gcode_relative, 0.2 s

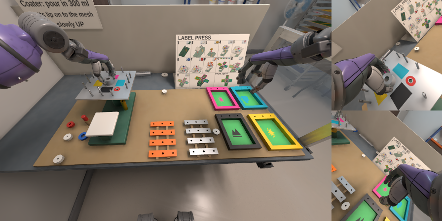R 480 -301 227, -1 0 -100, 97 25 -1, 39, tips 15 20 124, 24 74 125, 6 73 125, -10 40 66. L 605 231 182, 0 0 -100, -95 31 0, 31, tips 15 -24 124, 24 -70 125, 6 -71 125, -10 -43 56. Base. Head -3 50. Camera 178 -3 463, 65 -3 -76, -4 -100 0

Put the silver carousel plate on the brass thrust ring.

T1 G91 G1 X0.0 Y0.0 Z0.0 A0.0 B0.0 C0.0 S39.1
T2 G91 G1 X0.7 Y0.5 Z-7.1 A0.0 B-0.5 C-0.5 S16.5
